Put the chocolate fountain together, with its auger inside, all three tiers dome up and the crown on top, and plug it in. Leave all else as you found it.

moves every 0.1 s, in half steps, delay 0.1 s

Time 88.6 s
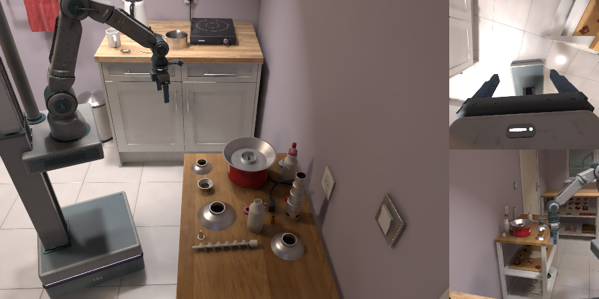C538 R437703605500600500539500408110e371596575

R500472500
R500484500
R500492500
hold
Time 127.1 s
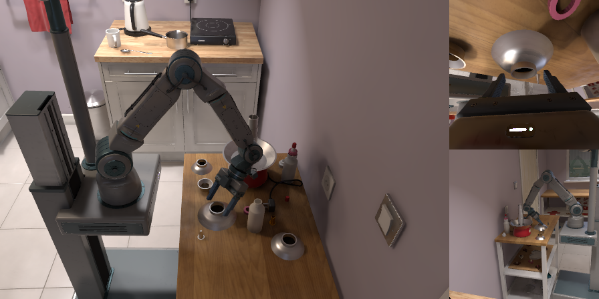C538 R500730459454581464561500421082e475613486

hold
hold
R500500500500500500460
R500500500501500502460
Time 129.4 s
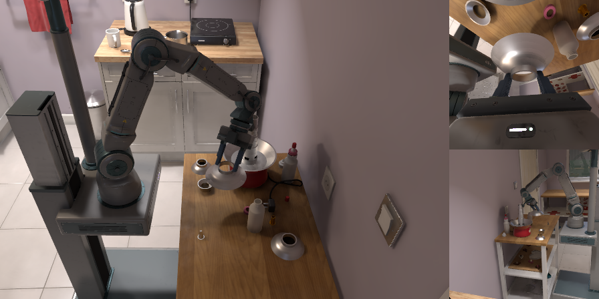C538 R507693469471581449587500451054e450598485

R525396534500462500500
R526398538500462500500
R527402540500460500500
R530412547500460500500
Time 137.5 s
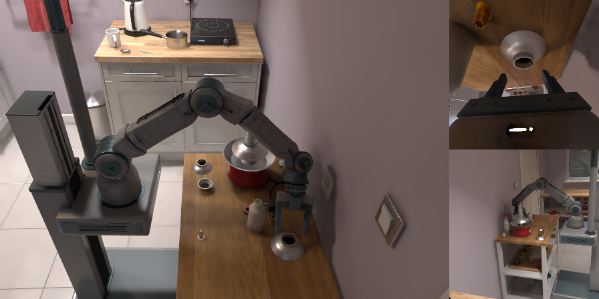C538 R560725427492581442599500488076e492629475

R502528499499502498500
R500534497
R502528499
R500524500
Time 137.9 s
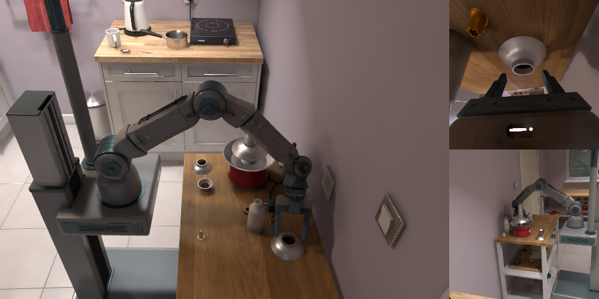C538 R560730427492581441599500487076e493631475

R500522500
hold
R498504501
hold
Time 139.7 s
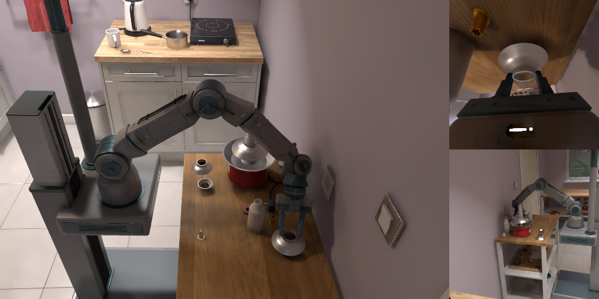C538 R560726428493581441599499487048e493631475

R493396552500494500500
R492398557500492500500
R492400560501492502500
R490402562500494500500
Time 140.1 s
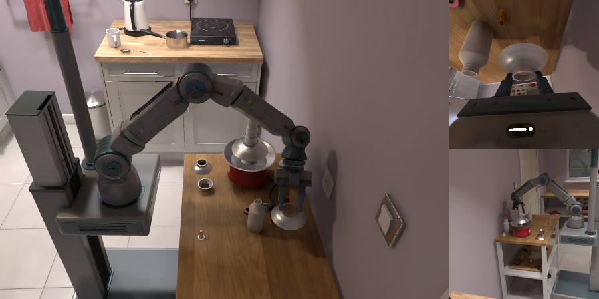C538 R558705439496581442600499492048e483619478

R490400562500494500500
R492400560500494500500
R492400560500494500500
R492402560500494500500
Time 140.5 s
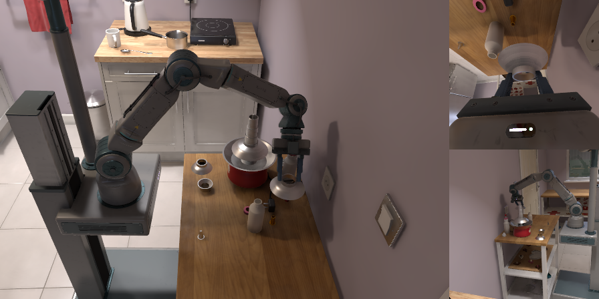C538 R556687450498581442600499496048e474611482

R489402563500494500500
R487406564501492502500
R482414573500492503500
R475424581498492501500
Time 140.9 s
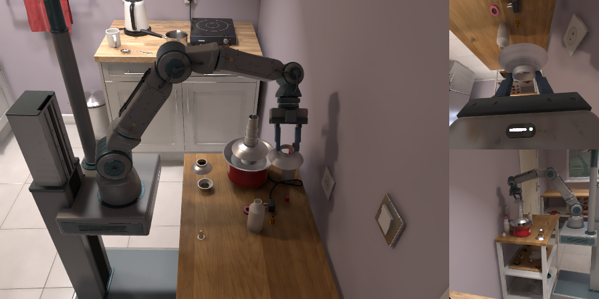C538 R553665464501582442600500502048e467607485

R466440591500494500500
R459454596500494500500
R452470600500492500500
R449484602500492500500
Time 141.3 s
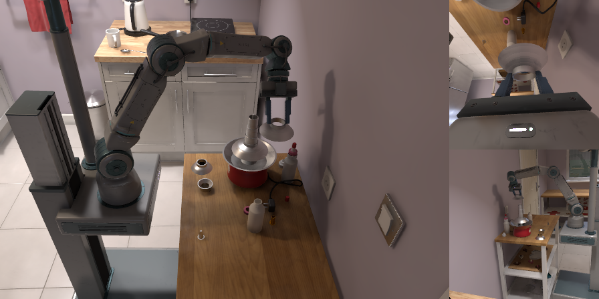C538 R546654483504581442600500507048e461604489

R446494602500492500500
R446504599501494502500
R455530587501494502500
R462554568
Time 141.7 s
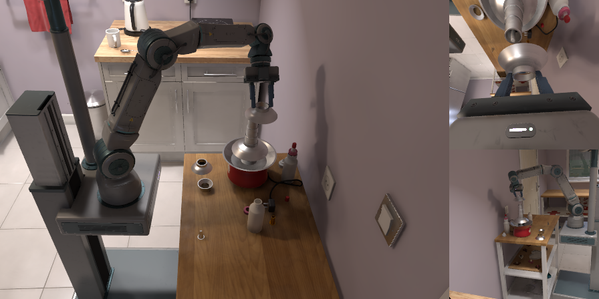C538 R536653501507581442599500512048e455602494

R478560540500498500500
R491548517e498504514
R498530501
R500516500
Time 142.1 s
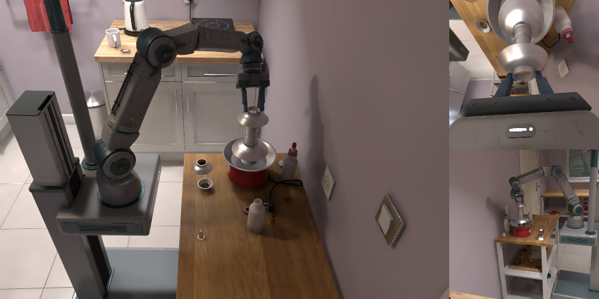C538 R531664511508581442599500513048e454602498

hold
hold
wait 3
R501512502
R501528502
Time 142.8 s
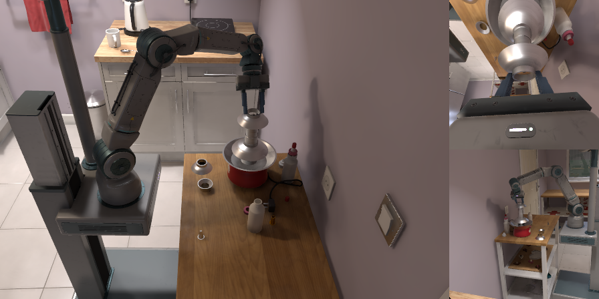C538 R531665511508581443599500513048e454602498

R501546502
R501552502
R500544500
R500532500
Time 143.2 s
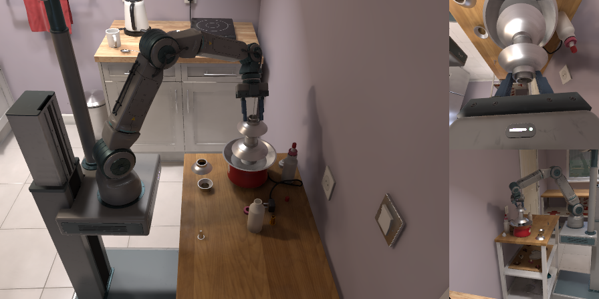C538 R531673511508581442599500513048e455604499

R500526500
R500530500
R500536500
R500538500
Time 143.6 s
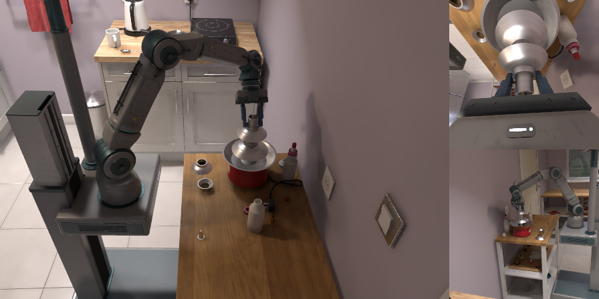C538 R532681512508581442599500513048e457605500

R500530500
R500522500
hold
hold
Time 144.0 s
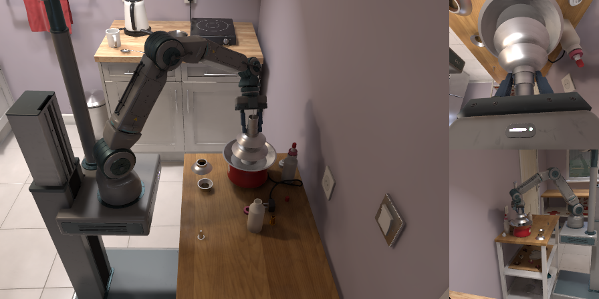C538 R532686512508581442599500513048e458606501

R500502500
hold
R500502500501500502528
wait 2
R499500498
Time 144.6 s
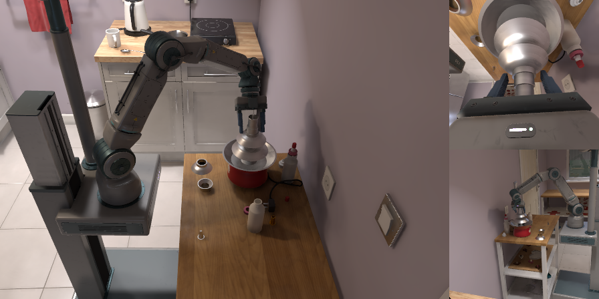C538 R532687512508581442599500513076e459606501

hold
hold
hold
R497478518
R493458539500500500494
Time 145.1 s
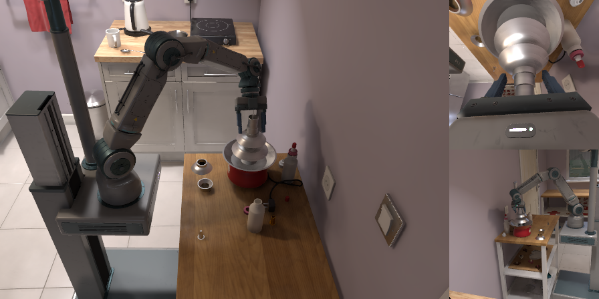C538 R532687512508582443599500513076e459606501

R478458569
R463478586
R451512593
R445540588
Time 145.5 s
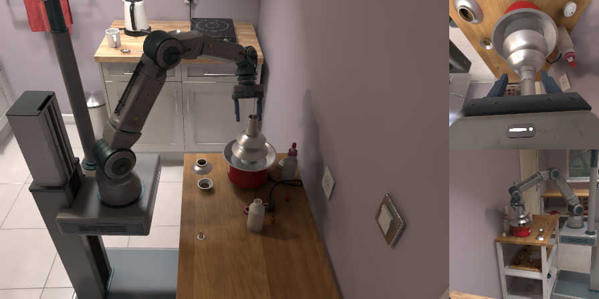C538 R527680524508582443599500514070e457607505

R440560579
R438568570
R431574548
R422578521500500500500
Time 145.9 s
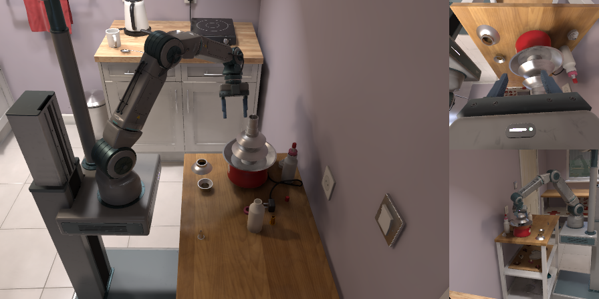C538 R517688539508581442599500514070e456610513

R420574487
R423570459
R430566435
R434562427500500500500
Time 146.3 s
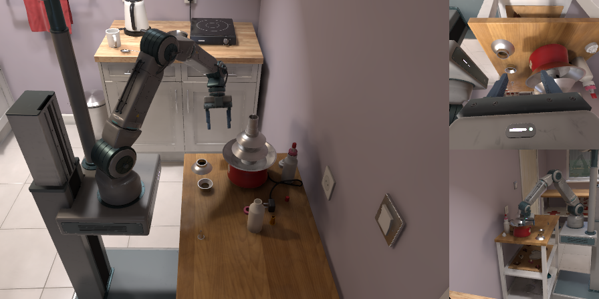C538 R500706539508581442599500514070e452609515

R440562428
R446562436
R463556458
R482544481
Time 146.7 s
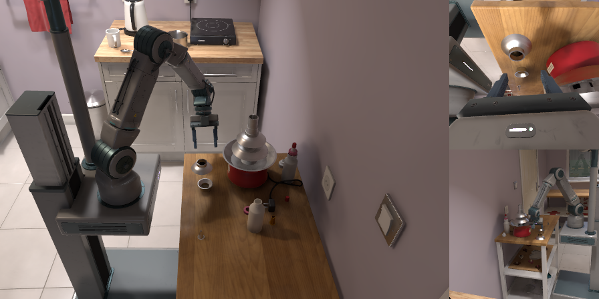C538 R489717527508581442599500514070e449606511

R495528497
R499516498
hold
hold
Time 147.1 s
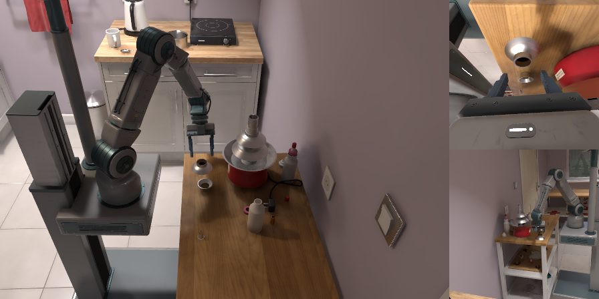C538 R485726523508581442599500514070e451607514

hold
hold
hold
R500514500
R500530500e507514522
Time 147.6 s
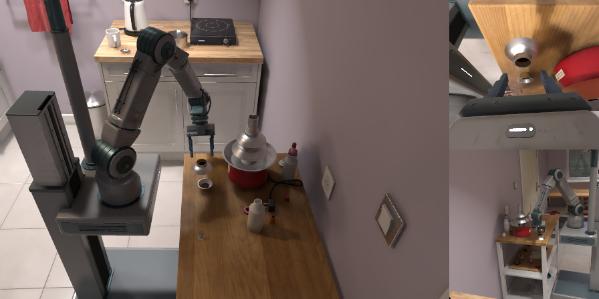C538 R485726523508581442599500514070e451607514

R500536500
R498530501
R499524498
R500520500
